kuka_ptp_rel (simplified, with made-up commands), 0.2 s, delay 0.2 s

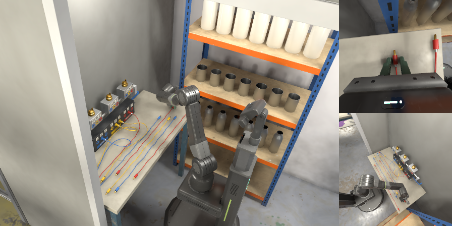R joints 31 38 79 -24 54 73, 489 -411 818, -1 -37 -93, -100 2 0, 24. Torso joints 265. Base. Camera -249 1150 2256, 33 -68 -66, -88 -47 4

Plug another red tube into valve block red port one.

PTP_REL {A1 0.04, A2 0.04, A3 -0.01, A4 -0.01, A5 -0.05, A6 -0.02}
